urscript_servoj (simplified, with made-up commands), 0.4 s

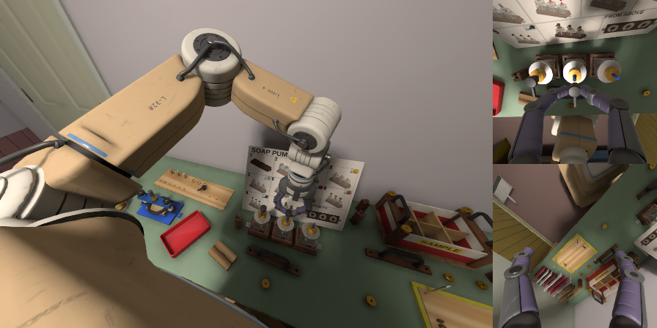R joints 158 46 -124 129 -78 44 104, 282 -316 356, 0 0 -100, 50 87 0, 126, tips 0 -74 146, 0 74 147. L joints 113 7 -116 96 -64 18 -72, 389 114 175, 0 0 -100, 34 -94 0, 13, tips 0 15 144, 0 -15 145. Torso joints 464. Base. Head 38 42. Camera 90 49 621, 59 45 -67, 61 -79 0
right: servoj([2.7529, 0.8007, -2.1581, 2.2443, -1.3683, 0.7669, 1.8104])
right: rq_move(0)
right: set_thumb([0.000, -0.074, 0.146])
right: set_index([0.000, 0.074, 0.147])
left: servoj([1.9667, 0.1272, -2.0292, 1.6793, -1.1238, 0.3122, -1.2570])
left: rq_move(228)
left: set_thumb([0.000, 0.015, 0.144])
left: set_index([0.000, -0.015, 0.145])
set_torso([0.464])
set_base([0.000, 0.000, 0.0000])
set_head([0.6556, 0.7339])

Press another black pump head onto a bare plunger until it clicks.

left: servoj([1.9333, 0.1220, -2.0530, 1.6496, -1.1057, 0.2905, -1.2843])
left: rq_move(255)
left: set_thumb([0.000, -0.015, 0.127])
left: set_index([0.000, 0.027, 0.117])
set_base([0.000, 0.000, 0.0002])
